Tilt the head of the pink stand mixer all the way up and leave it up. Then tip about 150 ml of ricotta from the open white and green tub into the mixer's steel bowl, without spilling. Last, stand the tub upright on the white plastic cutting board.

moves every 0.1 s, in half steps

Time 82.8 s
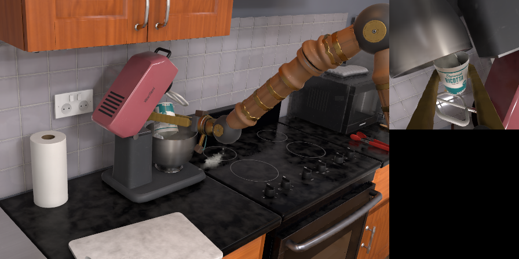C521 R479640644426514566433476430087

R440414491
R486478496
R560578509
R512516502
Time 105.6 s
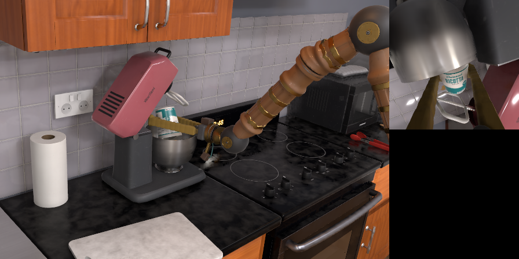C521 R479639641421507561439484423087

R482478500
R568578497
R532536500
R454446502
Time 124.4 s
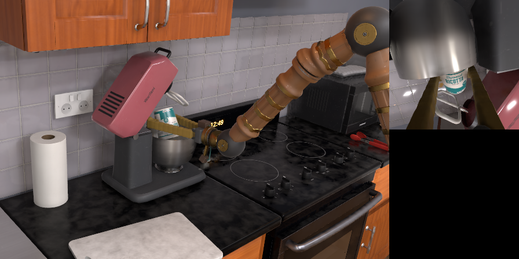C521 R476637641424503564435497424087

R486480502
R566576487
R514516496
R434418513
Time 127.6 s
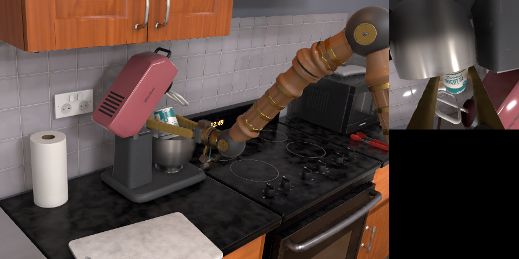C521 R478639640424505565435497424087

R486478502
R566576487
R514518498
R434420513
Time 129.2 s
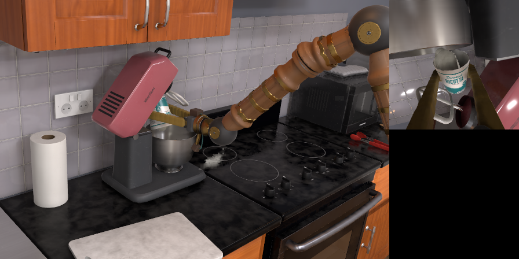C521 R471630642424505565435497424087

hold
hold
hold
hold
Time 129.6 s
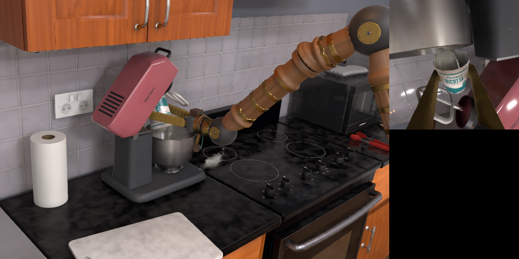C521 R471630642424505565435497424087

R540548494
R564578489500498500500
R496496500
R430412513
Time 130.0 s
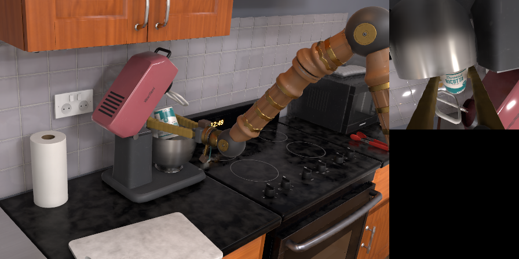C521 R475636641423504564436497423087

R488482502
R568578487
R514516498
R434418513
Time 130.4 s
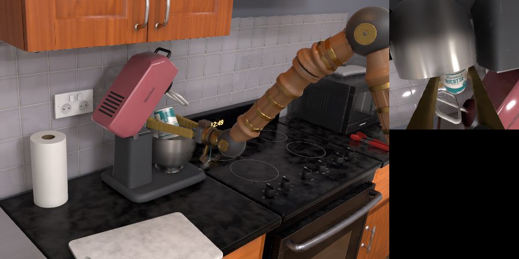C521 R476637641423503564436497423087

R486478502
R568576487
R514516496
R434420513
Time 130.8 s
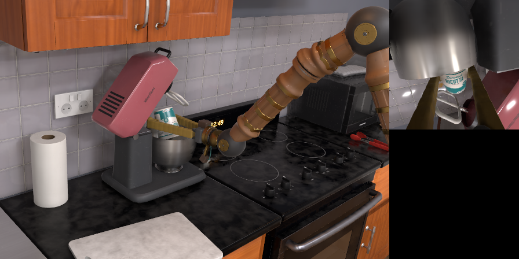C521 R476637641423503564436497423087

R486478502
R566576487
R514516498
R436420513
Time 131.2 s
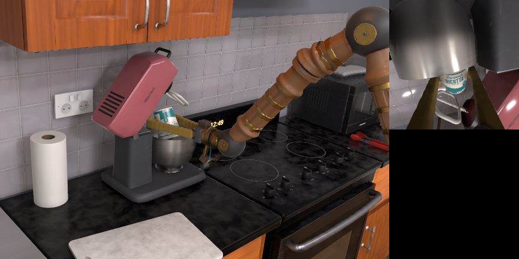C521 R476637641423503564436497423087

R486478502
R566576487
R514516498
R436418513
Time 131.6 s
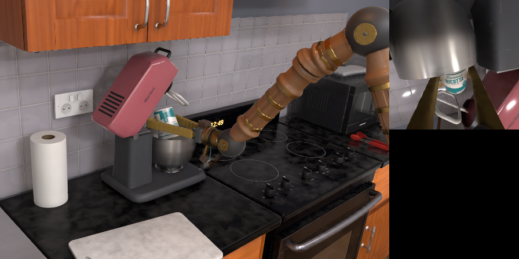C521 R478639640423505564436497423087

R486478502
R566576487
R514518498
R436420513
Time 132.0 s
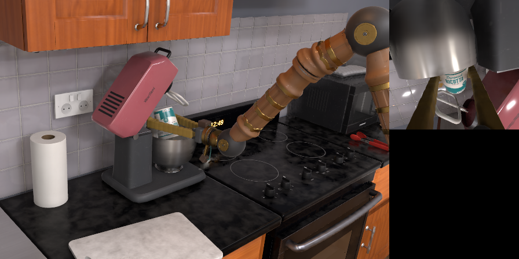C521 R476637641423503564436497423087

R486478502
R566576487
R514518496
R436420513
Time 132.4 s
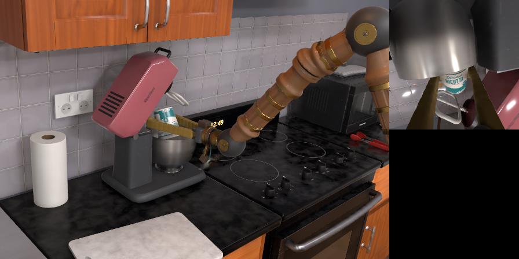C521 R476637641423503564436497423087

R486478502
R566576487
R514516498
R436420513
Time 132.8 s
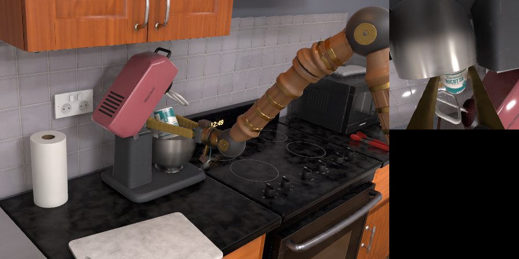C521 R476637641423503564436497423087

R486480502
R566576487
R514516498
R436420513
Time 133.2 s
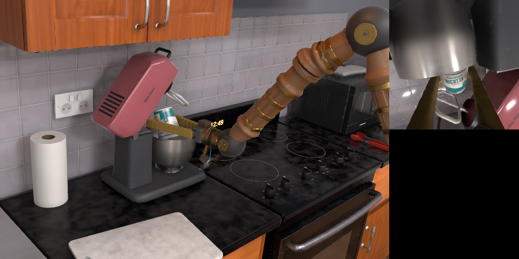C521 R478639640423505564436497423087

R486480502
R566576487
R514516498
R436420513
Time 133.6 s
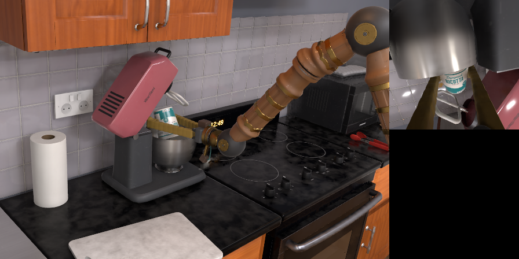C521 R476636641423503564436497423087

R486480502
R566576487
R514516498
R436420513
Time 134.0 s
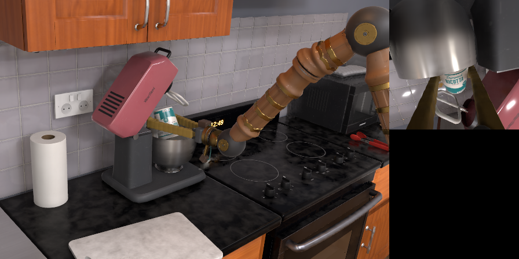C521 R476636641423503564436497423087

R486480502
R566576487
R514516498
R436420513
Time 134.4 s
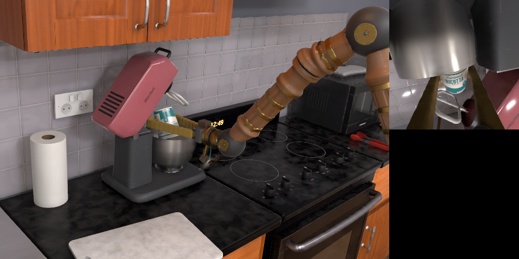C521 R476636641423503564436497423087

R486480502
R566578487
R514518498
R436420513
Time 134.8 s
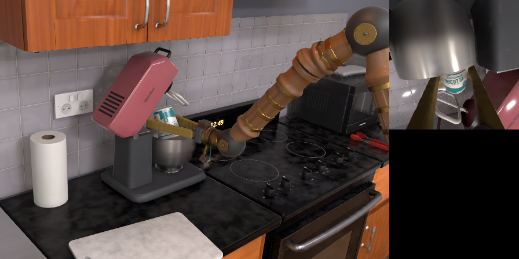C521 R476637641423503564436497423087

R486478502
R566576487
R516516498
R436420513
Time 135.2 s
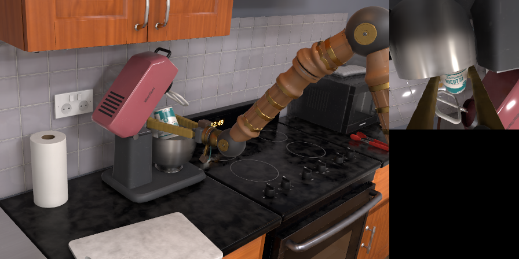C521 R478639640423505564436497423087

R484478502
R566578487
R532536496
R456446508
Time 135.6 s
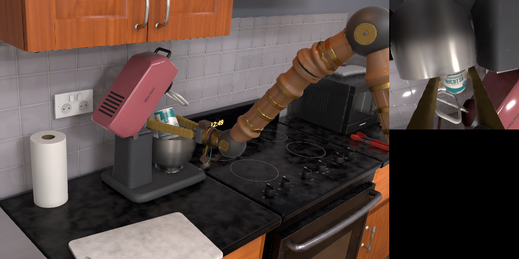C521 R477638641423503564436497423087

R450436509
R482474502
R498496500
hold
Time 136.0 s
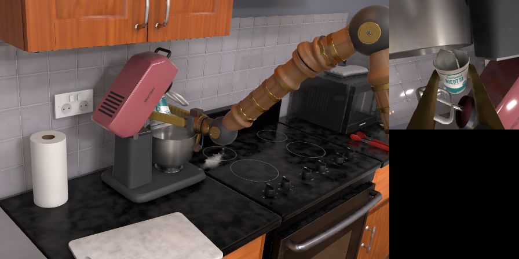C521 R471630642424505564436497424087

hold
hold
hold
hold
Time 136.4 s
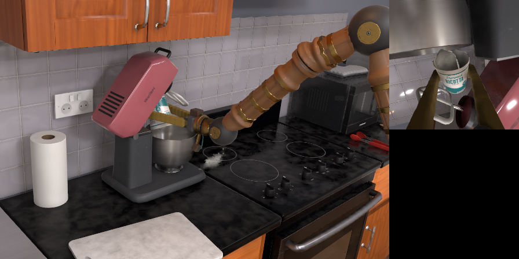C521 R471630642424505564436497424087

hold
hold
hold
hold
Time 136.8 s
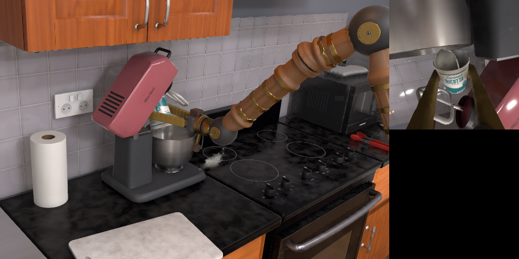C521 R471630642424505564436497424087

R540548494
R564578489
R498496500
R430412513500502500500
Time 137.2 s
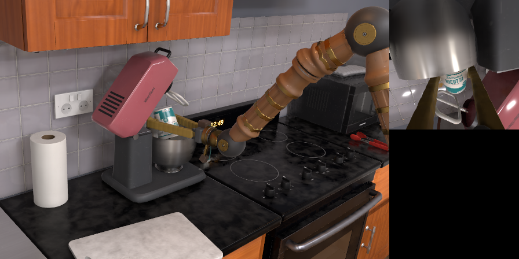C521 R478639641423504564436497423087

R488482502
R568578487
R516516496
R436418511
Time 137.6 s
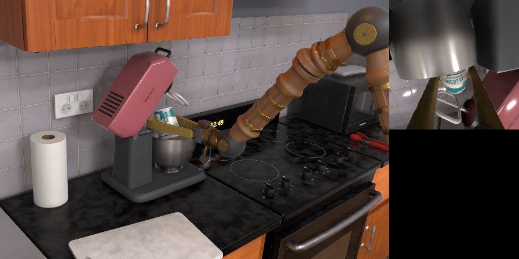C521 R476637641423503564436497423087

R486478502
R566576487
R514516498
R434420513
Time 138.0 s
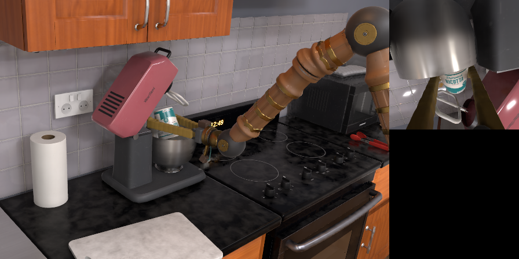C521 R476637641423503564436497423087

R486480502
R566576487
R514516496
R436418513
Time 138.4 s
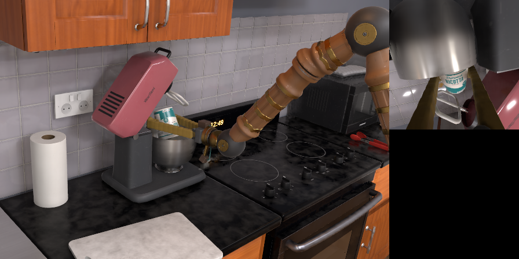C521 R476637641423503564436497423087

R486478502
R566576487
R514518498
R434420513
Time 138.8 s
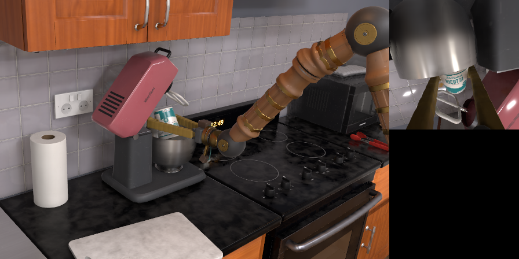C521 R476637641423503564436497423087

R486478502
R566576487
R514516498
R436420513
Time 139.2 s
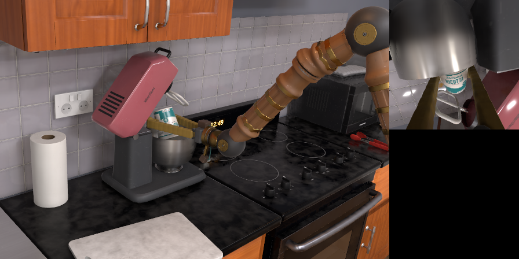C521 R476637641423503564436497423087

R486480502
R566576487
R514516496
R436420513
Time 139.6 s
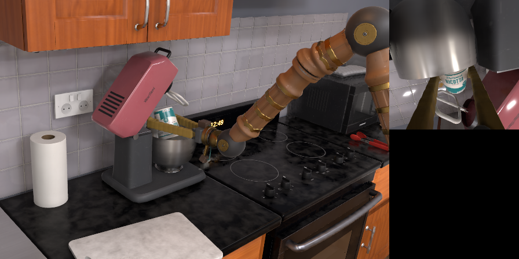C521 R476637641423503564436497423087

R486480502
R566576487
R514516498
R436420513
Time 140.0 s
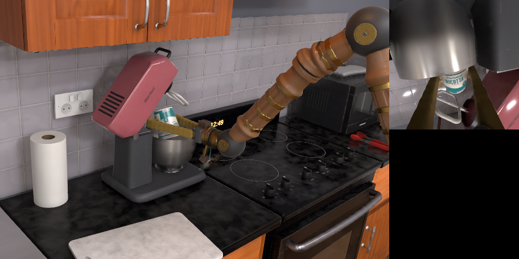C521 R476637641423503564436497423087

R486480502
R566576487
R514516498
R436420513
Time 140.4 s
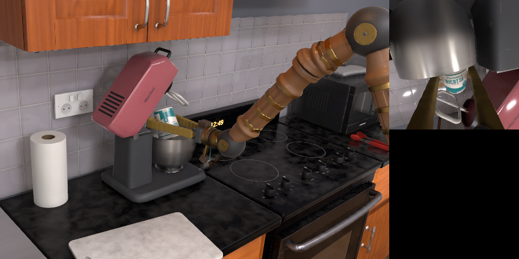C521 R476637641423503564436497423087

R486480502
R566576487
R514516498
R436420513
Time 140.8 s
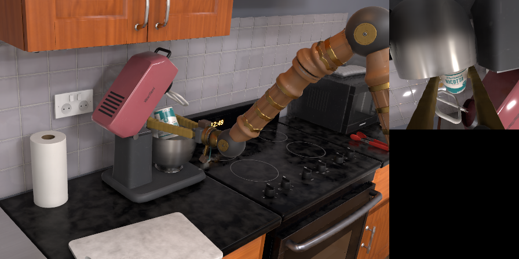C521 R476637641423503564436497423087

R486480502
R566576487
R514516496
R436420513
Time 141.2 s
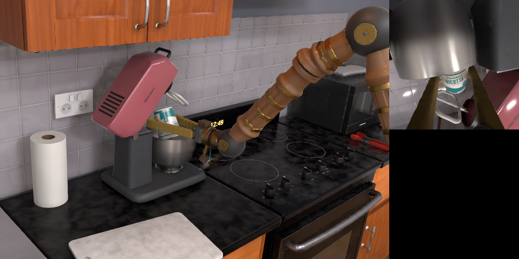C521 R476636641423503564436497423087

R486480502
R566576487
R514516498
R436420513
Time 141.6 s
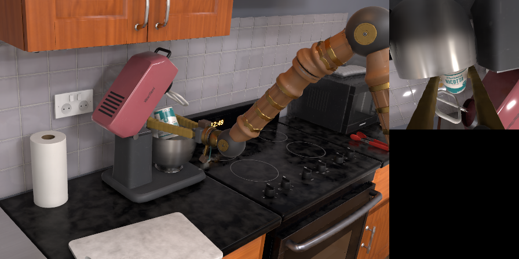C521 R478639640424505564435497424087

R486480502
R566576487
R514516498
R436420513
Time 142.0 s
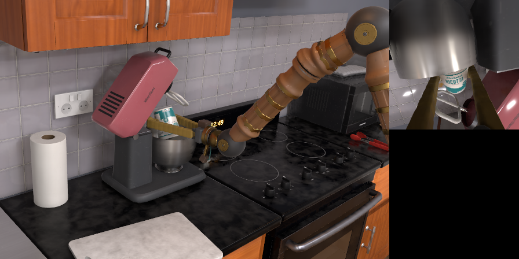C521 R476636641423503564436497423087

R486480502
R566578487
R514518498
R436418513
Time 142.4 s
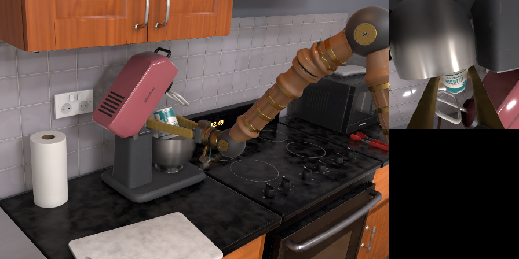C521 R476637641423503564436497423087

R484476502
R566578487
R532538494
R458446508
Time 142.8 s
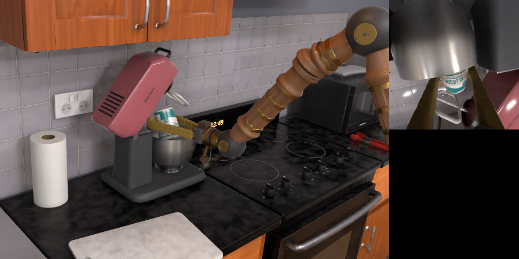C521 R479640640424505564435497424087

R450436509
R482472502
hold
hold
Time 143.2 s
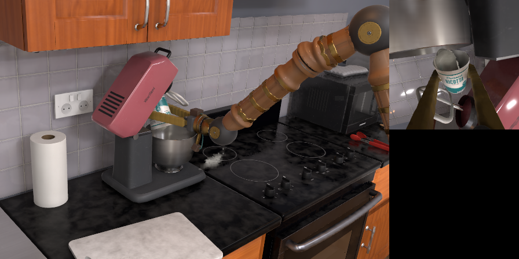C521 R471630642424505565435497424087

hold
hold
hold
hold
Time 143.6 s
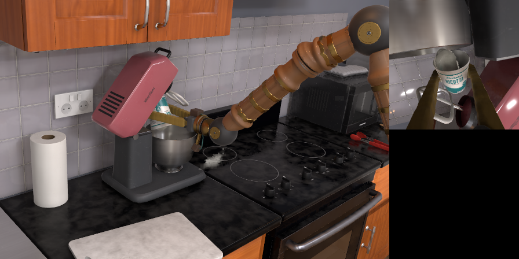C521 R471630642424505565435497424087

hold
hold
hold
hold
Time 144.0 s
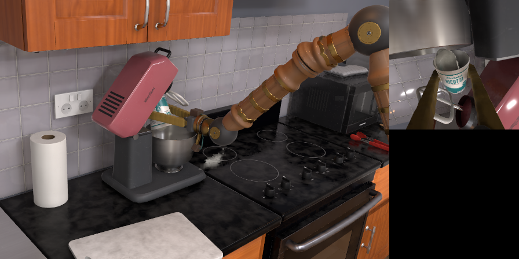C521 R471630642424505565435497424087

hold
R538548496
R562578491
R496498502
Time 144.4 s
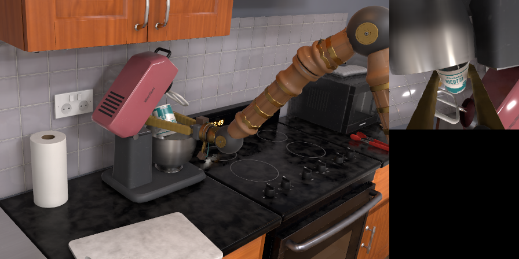C521 R476637641424505565435497424087

R430414513
R488482500
R568578487
R516516498
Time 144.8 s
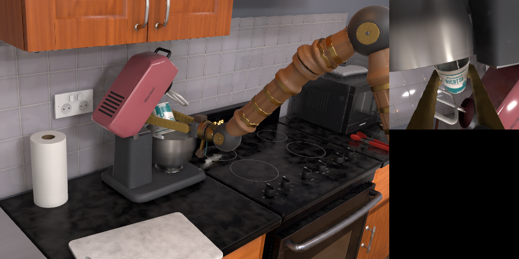C521 R477638641424505565435497424087

R436418513502500500500
R486478502
R566576487
R514516498
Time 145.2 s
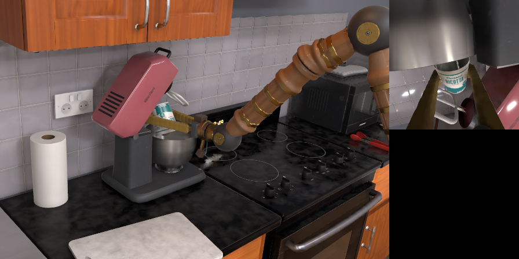C521 R475635641424506565435497424087

R434418513
R486478502
R566576487
R514516496
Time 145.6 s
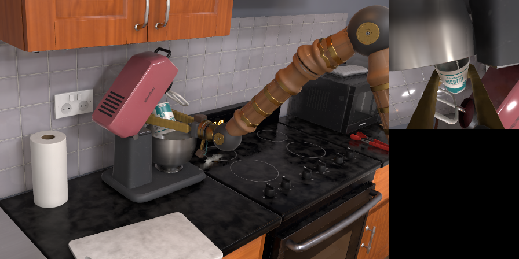C521 R477638641424505565435497424087

R436418513
R486478502
R566576487
R514516498
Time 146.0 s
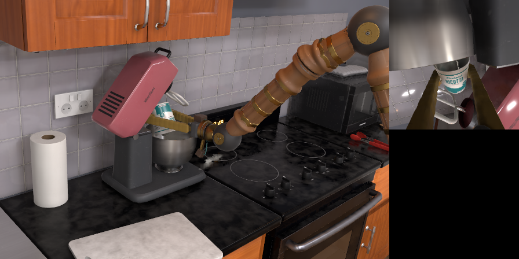C521 R477638640424505565435497424087

R436420513
R486480502
R566576487
R514516498
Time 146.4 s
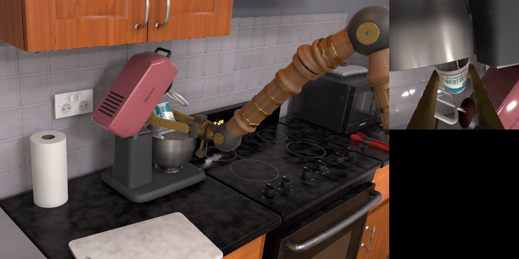C521 R475635641424506565435497424087

R436418513
R486478502
R566576487
R514518498
